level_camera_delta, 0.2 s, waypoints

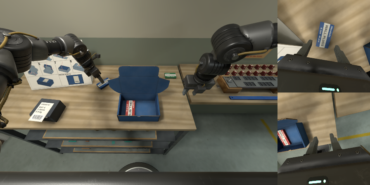R 253 453 352, 0 98 18, 100 0 -1, 40. L -274 562 560, 15 98 15, 71 0 -71, 74. Base. Head 0 52. Camera 640, 0 79 62, 100 0 0

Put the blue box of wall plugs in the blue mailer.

R500501499501501500500 L500499500 B500500500 E498500
